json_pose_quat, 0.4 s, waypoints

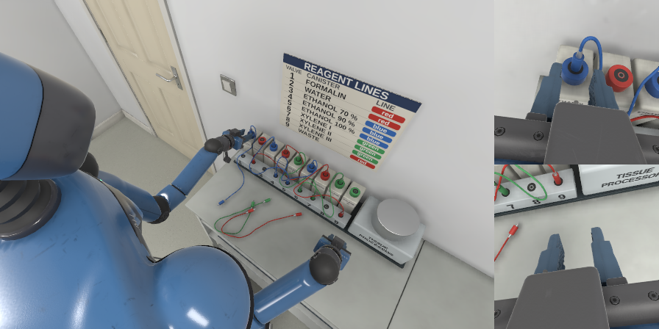R 468 -330 205, 67 0 -74, 0 -100 0, 34. L 682 233 185, 89 0 -46, 0 -100 0, 34. Base. Camera 106 -301 1065, 41 39 -82, 62 -78 -6
{"right": {"position": [0.468, -0.330, 0.205], "rotation": [0.001, 0.934, -0.001, 0.358], "gripper": 0.034}, "left": {"position": [0.682, 0.233, 0.185], "rotation": [0.000, -0.855, 0.001, -0.518], "gripper": 0.034}, "base": [0.000, 0.000, 0.000]}

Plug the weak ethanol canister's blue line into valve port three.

{"right": {"position": [0.467, -0.329, 0.205], "rotation": [0.001, 0.933, -0.001, 0.359]}, "left": {"position": [0.584, 0.227, 0.183], "rotation": [0.010, -0.895, 0.015, -0.446], "gripper": 0.039}}
